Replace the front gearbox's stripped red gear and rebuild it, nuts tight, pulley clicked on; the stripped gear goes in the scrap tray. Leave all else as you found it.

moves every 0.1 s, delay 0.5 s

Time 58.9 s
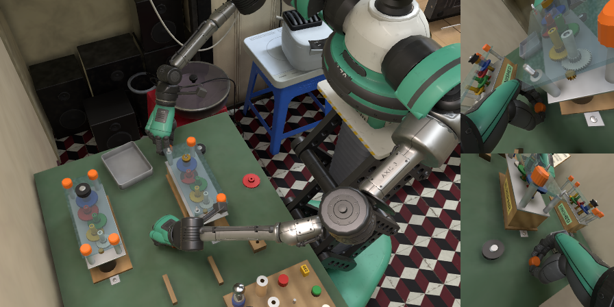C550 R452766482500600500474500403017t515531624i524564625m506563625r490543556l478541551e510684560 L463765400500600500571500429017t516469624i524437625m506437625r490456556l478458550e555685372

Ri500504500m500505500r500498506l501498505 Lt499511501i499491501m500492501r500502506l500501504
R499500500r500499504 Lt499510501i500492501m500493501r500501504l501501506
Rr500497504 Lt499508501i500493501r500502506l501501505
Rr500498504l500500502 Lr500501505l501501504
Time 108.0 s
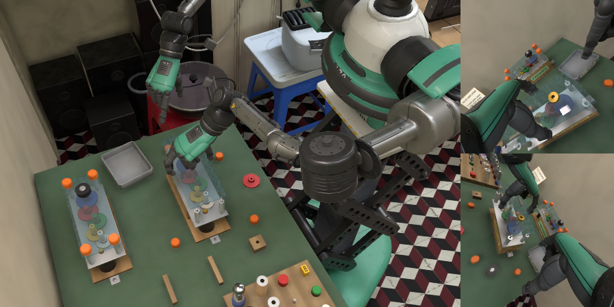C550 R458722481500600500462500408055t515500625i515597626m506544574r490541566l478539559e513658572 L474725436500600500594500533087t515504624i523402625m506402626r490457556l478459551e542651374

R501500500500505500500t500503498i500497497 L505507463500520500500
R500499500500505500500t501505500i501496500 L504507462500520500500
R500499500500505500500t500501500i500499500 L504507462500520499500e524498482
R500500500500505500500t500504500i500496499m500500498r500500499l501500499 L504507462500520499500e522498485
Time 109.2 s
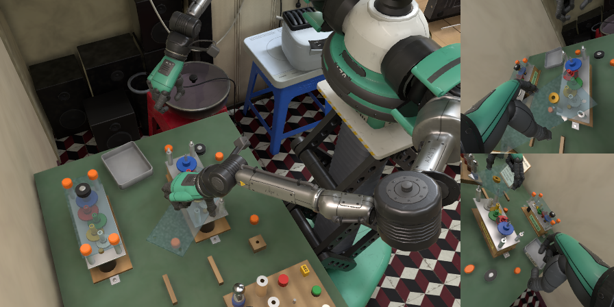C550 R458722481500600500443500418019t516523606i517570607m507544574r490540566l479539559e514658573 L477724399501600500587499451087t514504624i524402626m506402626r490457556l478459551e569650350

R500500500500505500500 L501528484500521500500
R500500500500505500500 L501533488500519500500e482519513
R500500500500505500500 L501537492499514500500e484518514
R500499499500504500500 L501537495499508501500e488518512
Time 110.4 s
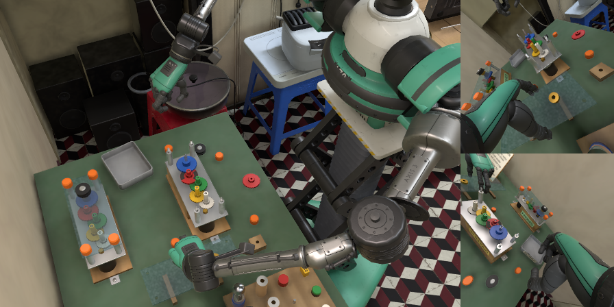C550 R459720477500600500429500430019t516523607i517571607m506544574r490540566l479539559e511659570 L480754376500600500543500409087t515504624i524402626m506402626r490457556l478459551e562675358

R510524470 L500504500500500500500t500495501i500503500m500502500
R507532481 Lt499500500i500499500m500499500
R503531491e498512491 Lt500501500i500498500m500498500
R501522497e499506495 Lt500501500m500498500
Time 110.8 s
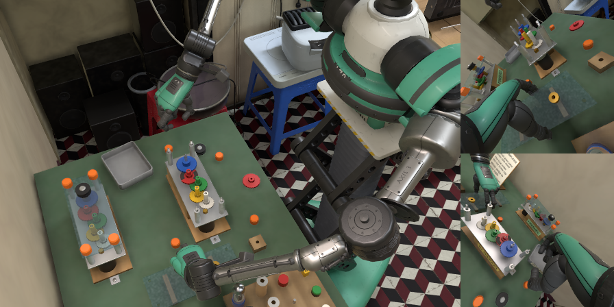C550 R465723459500600500429500430019t516523607i517571607m506544574r490540566l479539559e500665558 L480762376500600500543500410087t515504624i524402626m506402626r490457556l478459551e561678361

R500511500 Lt500502500i500498500m500498500
Lt500505499i500495499m500495500r500501501l500501501
Lm500495500r500501502l501502503
Lr500502506l501502505
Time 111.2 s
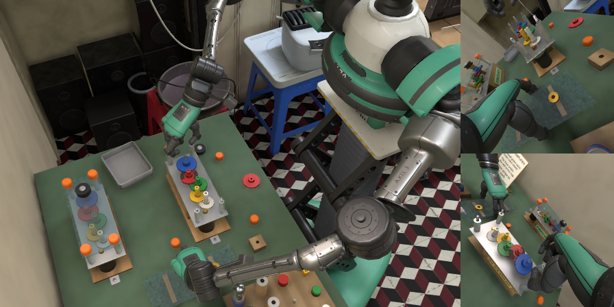C550 R469733448500600500429501430019t516523607i517571607m506544574r490540566l479539559e497672549 L479763376500600500543500410090t515506624i524400625m506401626r490457556l478459551e561679362

Li500499500m500498500r500501504
Lr500503504
R499503500 Lr500501505l500500502
R498509500
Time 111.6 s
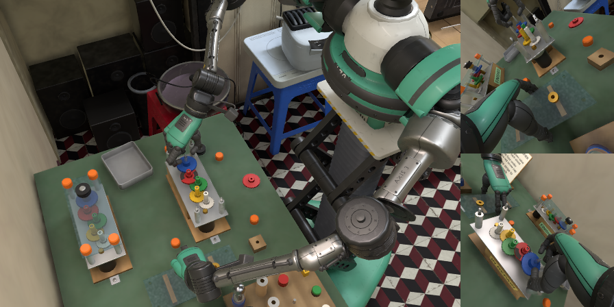C550 R469738448500600500429500430019t516523607i517571607m506544574r490540566l479539559e497673549 L480763376500600500543500410096t515510624i524396625m506397626r490458556l478459551e561679362

R499513500 Lm500500499r500499503l500500502
R500513500
R500509500t501506499i501495500 Ll500500502
R500504500500499500500t501511500i501490501
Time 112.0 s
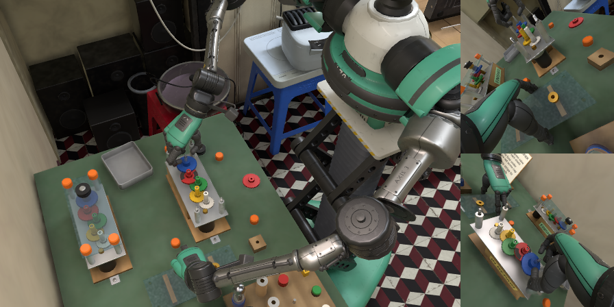C550 R469738448500600500429500430019t516523607i517571607m506544574r490540566l479539559e497673549 L480763376500600500543500410096t515512623i524394624m506394626r490460562l479461556e561679362

Rt500502499i500499500r500500499 Ll501500501
R500500501500499500500t500498500i500499500r500499500
R500500501500499500500i500498499
Rt500500499i501494498m500500498r500500499l500500499
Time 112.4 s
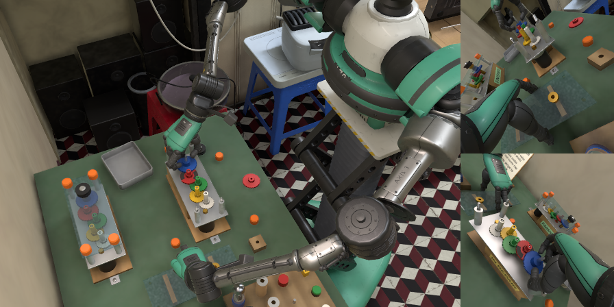C550 R469743448500600500429500430019t516523607i517571607m506544574r490540566l479539559e497675548 L480763376500600500543500410096t515512623i524395624m506394625r490460566l478461558e561679362

Rt500504498i501493497m500500497r500500497l500500497
Rt500504500i500497501m500500501r500501500l500500501
R500499500t500500501i500501501m500500502r500500501l500500501
Rt500502500i500498500m500500501r500500501l500500501
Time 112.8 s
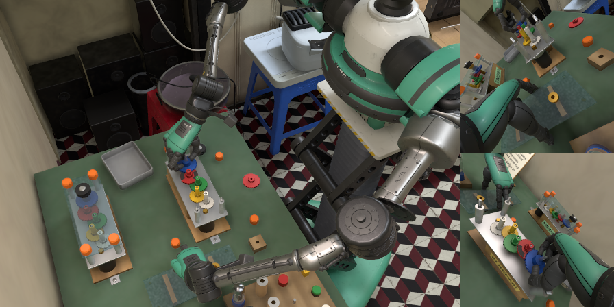C550 R469743448500600500430500429013t517527606i518566608m506544574r490540566l479539559e497675548 L480763376500600500543500410096t515512623i524395624m506394625r490460566l479461560e561679362

R500498500t501504498i501495497m500500497r500500497l500500497
R500491500500498500500t501505498i501494497l501500497
R500482500500497500500t500506498i501493497m500500497r500500497
R502472499500497500500m500500497r500500497l501501498
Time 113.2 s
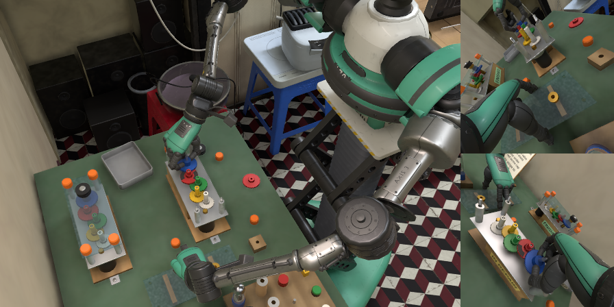C550 R469743448500600500430500428009t517528606i518562608m506543573r490540565l479539559e497675548 L480763376500600500543500410096t515512623i524395624m506394625r490460566l479461560e561679362

R505467496500497500500t500505498i501492497m500500497l500500498
R512469488500496500500m500500497r500500497l500500498
R521477479500496500500m500500497r500500497l500500498
R531488470500497500500e489503475
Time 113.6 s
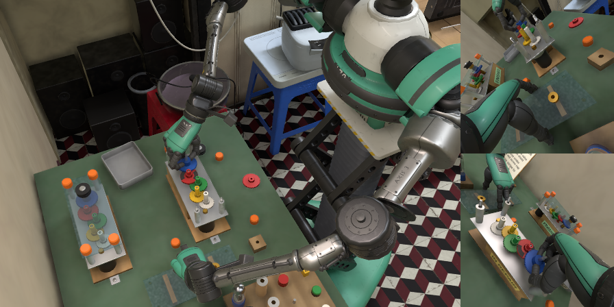C550 R469741448500600500431500427008t518530606i518562608m506543571r490540563l479539557e497673549 L479763376500600500543500410096t515512623i524395624m506394625r490460566l479461560e561679362

R537498464500497500500m500500497r500501498l500501498e489508467
R539503461500496500500e490512462
R539504461500496500500e492514459
R540505462500497500500t500504498m500501499r499501499l500501499e494514457
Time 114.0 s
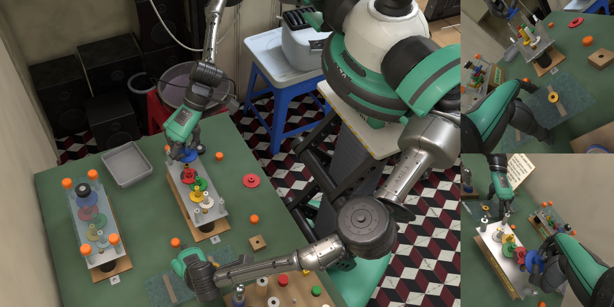C550 R472729445500600500435500424008t518530606i518562608m506544567r490540560l479539554e495670547 L480763376500600500543500410096t515512623i524395624m506394625r490460566l479461560e561679362

R540504462500497500500e497513455
R540504461500497500500e501512454
R539505462500497500500m500501499r500502499e504512454
R535509465499496500500e507512459
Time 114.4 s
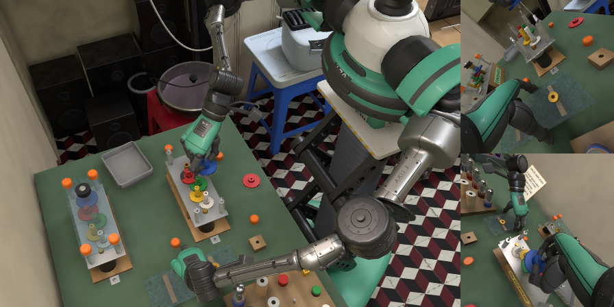C550 R487728430500600500439500421008t518530606i518562608m506544564r491541557l479540552e491675532 L479763376500600500543500410096t515512623i524395624m506394625r490460566l479461560e561679362

R530516470499496500500e509513465
R522529479500497500500e510515476
R514539487500497500500e511517487
R506537494499496500500e509515496
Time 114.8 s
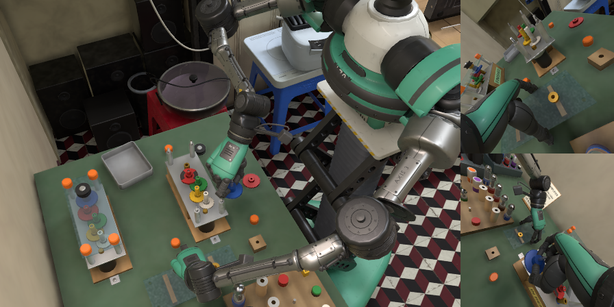C550 R503730413500600501442500418008t518530606i518562608m506545563r490542557l478541551e491680513 L479763376500600500543500410096t515512623i524395624m506394625r490460566l479461560e561679362

R502527498499497500500e506510501
R500514501
R500505501500499500500
hold
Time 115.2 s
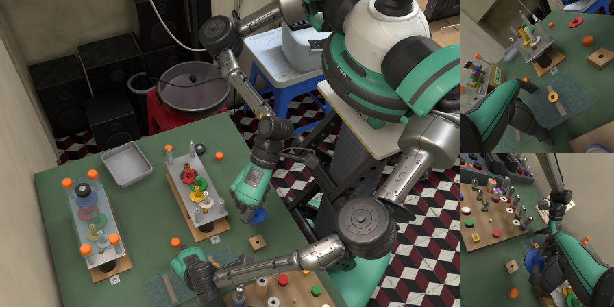C550 R514739402500600501446501416008t518530606i518562608m506545562r490543556l478541551e495686502 L480763376500600500543500410096t515512623i524395624m506394625r490460566l479461560e561679362

hold
hold
hold
hold
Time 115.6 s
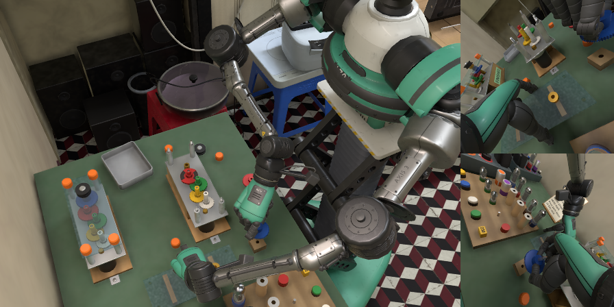C550 R515749401500600500449500414008t518530606i518562608m506545562r490543556l478541551e496689502 L479763376500600500543500410096t515512623i524395624m506394625r490460566l479461560e561679362

hold
R500499500
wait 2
R500508500t499504498i502492495l500501500
R500517500
R500525500
R500528500
R501524500
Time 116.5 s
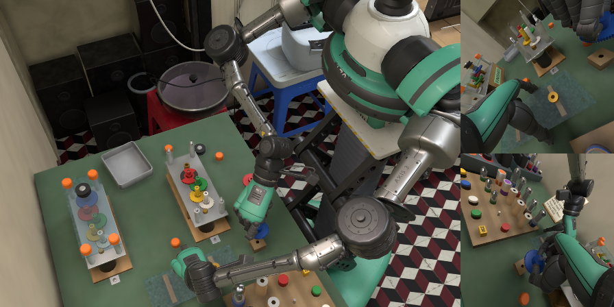C550 R515748401500600500450500414008t518530606i518562608m506545562r490543556l478541551e496688502 L480763376500600500543500410096t515512623i524395624m506394625r490460566l479461560e561679362

R501517500
R500511500e502502499
R500511501e501501499
R499510501
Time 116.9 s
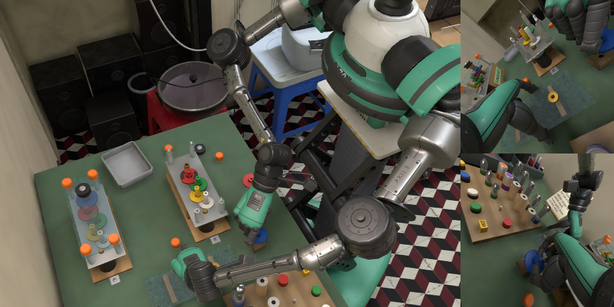C550 R515758401500600500450500413008t517530606i518562608m506545562r490543556l478542551e499692502 L480763376500600500543500410096t515512623i524395624m506394625r490460566l479461560e561679362

Rt501505498i500493498
hold
hold
R499506502
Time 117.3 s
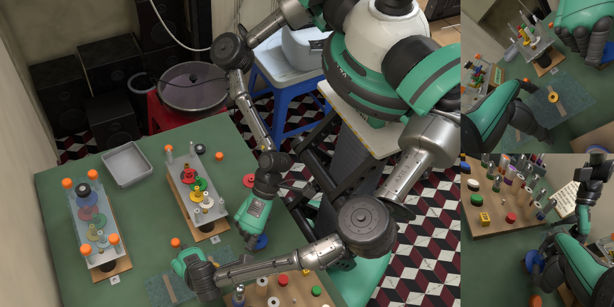C550 R515762401500600499450499413009t517530606i519563607m506545562r490543556l478542551e500693501 L480763376500600500543500410096t515512623i524395624m506394625r490460566l479461560e561679362

R499502501
R499499501
R499497501
R499497501
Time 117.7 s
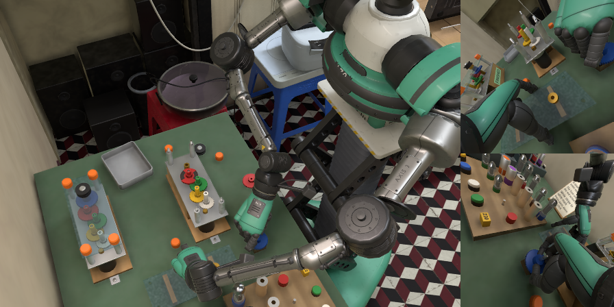C550 R516762401500600499450499413009t517530606i518563606m506545562r490543556l478542551e500693501 L480763376500600500543500410096t515512623i524395624m506394625r490460566l479461560e561679362

hold
hold
hold
R501499500
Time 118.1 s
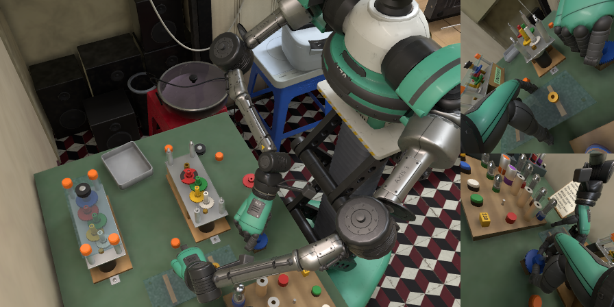C550 R515761401500600500450500413009t517530606i518563607m506545562r490543556l478542551e500693502 L479763376500600500543500410096t515512623i524395624m506394625r490460566l479461560e561679362

hold
R502501501
R501503501
R500505500
R500505500
R500506500
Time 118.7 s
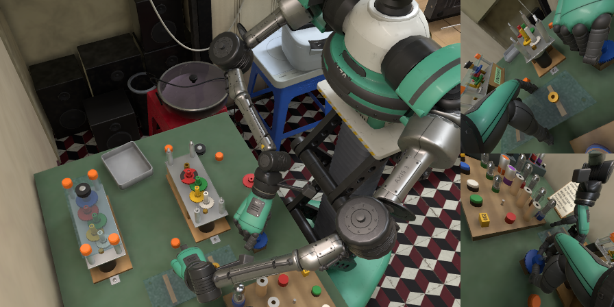C550 R515761401500600500450500413008t518530606i518563608m506545562r490543556l478542551e499693502 L480763376500600500543500410096t515512623i524395624m506394625r490460566l479461560e561679362

R500506500
hold
R500501500
hold
